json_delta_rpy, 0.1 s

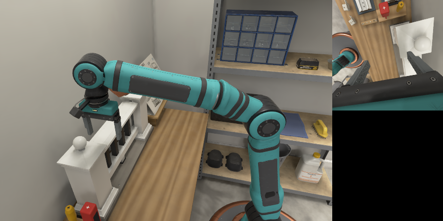R 373 582 1171, 0 0 -100, 70 71 0, 96. Base. Camera -238 686 1637, 73 -41 -54, -50 -87 -1

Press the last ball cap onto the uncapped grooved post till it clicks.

{"arm": {"position": {"x": -6.1, "y": -6.6, "z": 1.6}}}
